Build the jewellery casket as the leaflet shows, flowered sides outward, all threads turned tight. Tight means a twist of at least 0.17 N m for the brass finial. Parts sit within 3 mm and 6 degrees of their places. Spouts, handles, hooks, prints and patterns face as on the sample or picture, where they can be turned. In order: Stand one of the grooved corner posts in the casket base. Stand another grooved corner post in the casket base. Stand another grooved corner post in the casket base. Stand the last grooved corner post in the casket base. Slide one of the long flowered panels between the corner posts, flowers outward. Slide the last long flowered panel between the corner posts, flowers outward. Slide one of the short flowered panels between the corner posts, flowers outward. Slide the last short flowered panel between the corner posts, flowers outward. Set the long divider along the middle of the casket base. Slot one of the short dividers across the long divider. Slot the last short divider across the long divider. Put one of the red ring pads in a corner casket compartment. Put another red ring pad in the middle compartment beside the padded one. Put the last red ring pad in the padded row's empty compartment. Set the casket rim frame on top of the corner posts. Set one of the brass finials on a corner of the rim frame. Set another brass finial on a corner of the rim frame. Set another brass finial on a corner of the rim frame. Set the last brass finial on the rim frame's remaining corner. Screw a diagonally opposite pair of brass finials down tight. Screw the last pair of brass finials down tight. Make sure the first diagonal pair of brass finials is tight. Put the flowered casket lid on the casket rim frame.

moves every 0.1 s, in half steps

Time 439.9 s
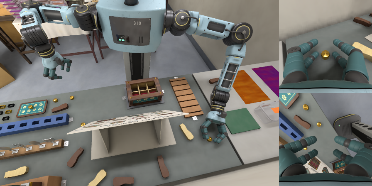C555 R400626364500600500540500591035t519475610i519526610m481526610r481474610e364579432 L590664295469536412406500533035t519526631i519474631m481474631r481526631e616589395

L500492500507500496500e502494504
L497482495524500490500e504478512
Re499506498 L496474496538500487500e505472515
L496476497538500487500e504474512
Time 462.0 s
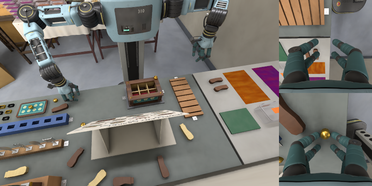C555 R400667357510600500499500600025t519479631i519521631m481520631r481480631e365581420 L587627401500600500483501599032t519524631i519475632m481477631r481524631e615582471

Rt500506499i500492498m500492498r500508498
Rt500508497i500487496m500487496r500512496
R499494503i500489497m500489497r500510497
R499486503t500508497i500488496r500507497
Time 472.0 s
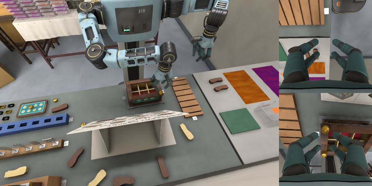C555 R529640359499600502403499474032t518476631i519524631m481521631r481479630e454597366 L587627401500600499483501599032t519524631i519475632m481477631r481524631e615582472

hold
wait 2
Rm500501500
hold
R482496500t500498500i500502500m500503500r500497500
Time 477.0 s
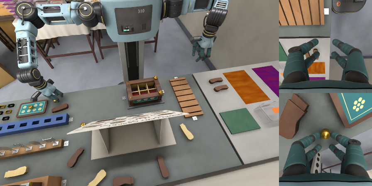C555 R373667356504599509408500538022t518481631i519520631m481517631r481482631e365578419 L587627401500600500483501599032t519524631i519475632m481477631r481524631e615582472

R501480502t500507497i500487495m500489495r500511496
R499458503t500508497m500489496r500510496
R499454503t500509497i500487496m500491497r500508497
R499466503m500495499r500504499
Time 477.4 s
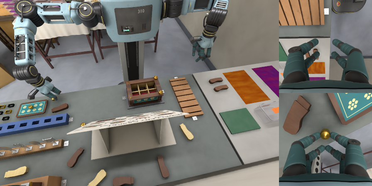C555 R373662356504599509408500538020t518482630i519518630m481506627r481492627e365576421 L587627401500600500483501599032t519524631i519475632m481477631r481524631e615582472

Rm500498500
hold
hold
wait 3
R504498503
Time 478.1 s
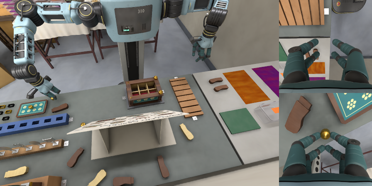C555 R373661356504599510408500538020t518482630i519518631m481506628r481492627e365576421 L587627401500600500483501599032t519524631i519475632m481477631r481524631e615582472

hold
R504498503
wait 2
Rt500507498i500488496m500499499r500501500
hold
R501494502500498500500
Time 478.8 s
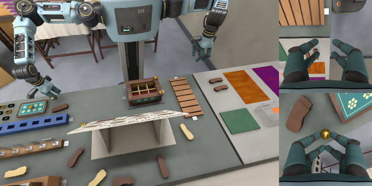C555 R374661356504599510408500538020t518482630i519518631m481506627r481492628e365576421 L587627401500600500483501599032t519524631i519475632m481477631r481524631e615582472

R507474501499490498500
R516452501498476496500
R537438502497448495500t500508498i500487495m500498499r500502499
R556436501496420493500
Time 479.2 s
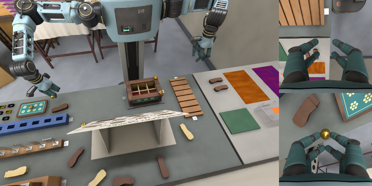C555 R376654356504599509403502526020t518482630i519518631m481506627r481492628e365574423 L586627401500600500483500599032t519524631i519475632m481477631r481524631e615582472

R573444499496394491500
R581452497495380489500
R586462497495372487500
R588468496495370487500
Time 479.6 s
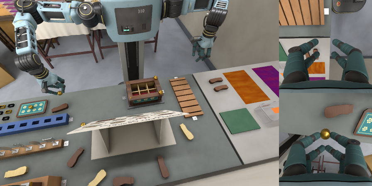C555 R390646355504600509409507460019t518482631i519518631m481506627r481492628e365575422 L587627401500600500483500599032t519524631i519475632m481477631r481524631e615582472

R588474496495368487500
R588476496494368487500
R589480498494370487500
R589482498494370487500
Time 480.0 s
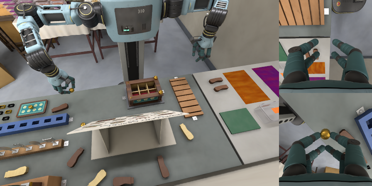C555 R405642354504600509464509407019t518482631i519518631m481506627r481492628e366578416 L587627401500600500483500599032t519524631i519475632m481477631r481524631e615582472

R589484498494370487500
R588484496495368487500
R588484496494368487500
R588484496494368487500e522530437
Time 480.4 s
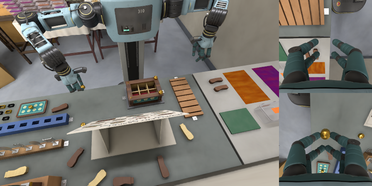C555 R420639354504600509540506409019t518482631i519517631m481506627r481492628e368583407 L587627401500600500483501599032t519524631i519475632m481477631r481524631e615582472

R589484498494370487500e527528437
R588484496494370487500e532526435
R588484496494370487500e539524431
R588484496494368487500
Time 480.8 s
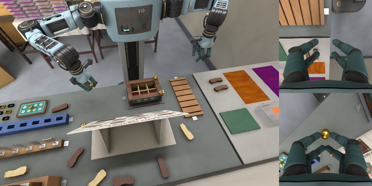C555 R435637353505600509593499463019t518482631i519517631m481506627r481492628e373588396 L587627401500600500483501599032t519524631i519475632m481477631r481524631e615582472

R588484496494368487500
R589486498492368488500
R589486498492370488500
R587484499492370488500
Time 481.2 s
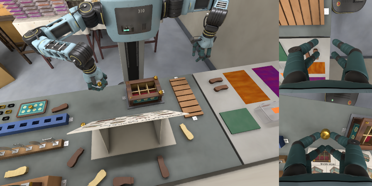C555 R451634352505600508591492540019t518482631i519517630m481506627r481492628e382592385 L587627401500600500483501599032t519524631i519475632m481477631r481524631e615582472

R586484497494370487500
R586486497494368487500e568508443
R588490496492368488500e570504447
R588492496492368488500
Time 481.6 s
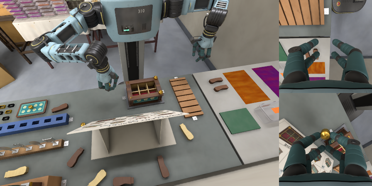C555 R466632351505599509536490593019t518482631i519517630m481506627r481492628e394594375 L587627401500600500483501599032t519524631i519475632m481477631r481524631e615582472

R589496498492368488500
R587500499492370488500
R586510497492370488500
R580518498492380488500
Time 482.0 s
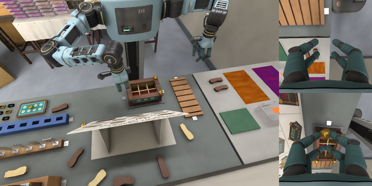C555 R481632350504600509460494591019t518482631i519517630m481506627r481492628e407595367 L587627401500600499483501599032t519524631i519475632m481477631r481524631e615582472

R555516499494416492500
R528510502497456495500
hold
hold
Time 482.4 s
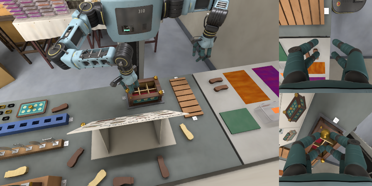C555 R488634350505600508429497570019t518482631i519517630m481506627r481492628e414596365 L587627401500600499483501599032t519524631i519475632m481477631r481524631e615582472

R496500500499500498500
hold
hold
R512524501498480496500
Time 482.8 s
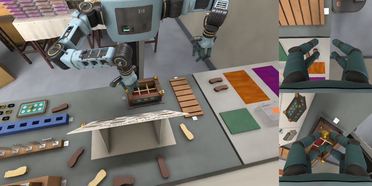C555 R488634350505600508429498570019t518482631i519517630m481506627r481492628e413597366 L587627401500600499483501599032t519524631i519475632m481477631r481524631e615582472

R523546502496462497500
R523560502496464497500
R512558501t500509497i500488496
R503540501499492498500
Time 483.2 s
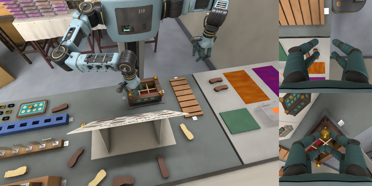C555 R492643350505600508418500557019t518482631i519517630m481506627r481492628e416600366 L587627401500600500483501599032t519524631i519475632m481477631r481524631e615582472

hold
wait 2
R499498503
hold
R496500502499494498500
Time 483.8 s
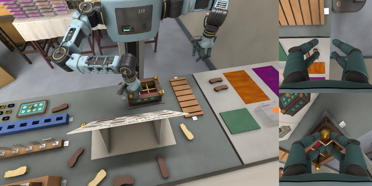C555 R492646350505600508417500556019t518482631i519517631m481506627r481492628e416601366 L587627401500600499483501599032t519524631i519475632m481477631r481524631e615582472

R492502502498482496500
R489504501497476495500
R491506500496480497500
R494506501497488499500
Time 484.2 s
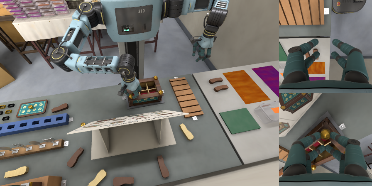C555 R491647350507600507412502547019t518482631i519517631m481506627r481492628e414601367 L587627401500600499483501599032t519524631i519475632m481477631r481524631e615582472

R496508502
R498506501500506500500
R502504499499520498500e498500501
R504502498499542498500
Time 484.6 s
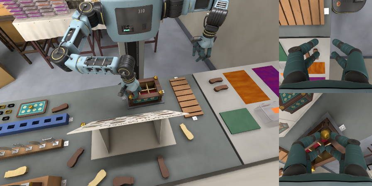C555 R491648350507600507412503548019t518482631i519518631m481506627r481492628e414602367 L587627401500600499483501599032t519524631i519475632m481477631r481524631e615582472

R506500495500564500500
R507498492500588500500
R508498489500610500500
R506498486499626498500
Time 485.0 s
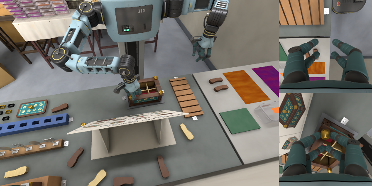C555 R492648348509600503444503582019t518482631i519518631m481506627r481492628e414603367 L587627401500600499483501599032t519524631i519475632m481477631r481524631e615582472

R504498482499634498500
R500498482499636498500e509508500
R497498481500638500500e509508500
R493498481500638500500e511508499
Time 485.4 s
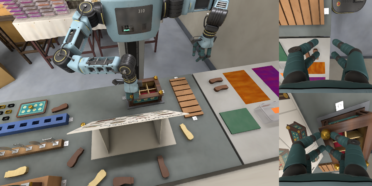C555 R493648345509599495520503598019t518482631i519518631m481506627r481492628e415605367 L587627401500600499483501599032t519524631i519475632m481477631r481524631e615582472

R489498483500638500500e512512501
R484498486499636498500e510512502
R481498489499636498500
R480500492499638498500
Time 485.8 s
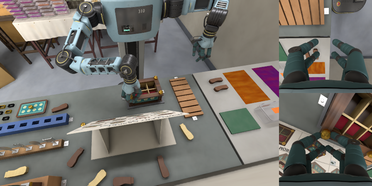C555 R491648342503599490585503553019t518483630i519518631m481506627r481492628e417607368 L587627401500600499483501599032t519524631i519475632m481477631r481524631e615582472

R479500497500638500500e509504500
R478500500500638500500e504484494
R478498505500636500500e497472490
R479498508499636498500e495470489
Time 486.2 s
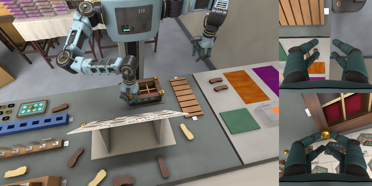C555 R487648341494599491597503475019t518483630i519518631m481506627r481492628e418606367 L587627401500600500483500599032t519524631i519475632m481477631r481524631e615582472

R481498512499636498500e496472491
R483498515501638497500e497482495
R487498518502638499500e496482496
R489500519502638499500e495490498
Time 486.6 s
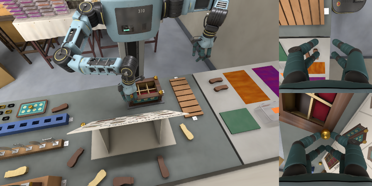C555 R485648343490600498549503413019t518483630i519518631m481506627r481492628e417602366 L587627401500600499483501599032t519524631i519475632m481477631r481524631e615582472

R495500521500638500500e496488497
R497498521500638500500e493492499
R502498521500638500500e494498501
R505498520500638500500
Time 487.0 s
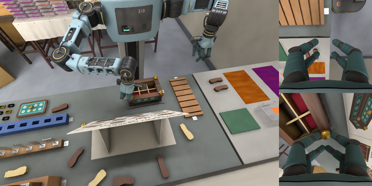C555 R484648347492599505470503405019t518483631i519518631m481506627r481492628e416600366 L587627401500600499483501599032t519524631i519475632m481477631r481524631e615582472

R509498518500636500500
R512500514499636498500
R515498512499636498500
R513498509500614500500
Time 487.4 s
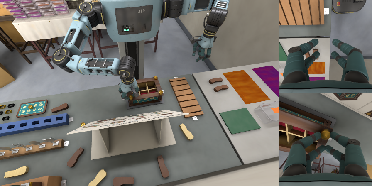C555 R487648350498600509410503456019t518483631i519518631m481506627r481492628e415604367 L587627401500600499483501599032t519524631i519475632m481477631r481524631e615582472

R507498505500570500500
R502498504500532500500
hold
hold
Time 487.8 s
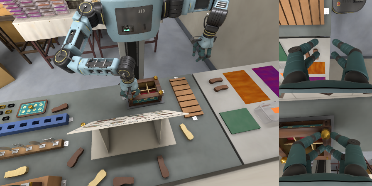C555 R488648350501600510401503486019t518483631i519518631m481506627r481492628e415605368 L587627401500600500483500599032t519524631i519475632m481477631r481524631e615582472

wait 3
R496498500
R494498501
hold
hold
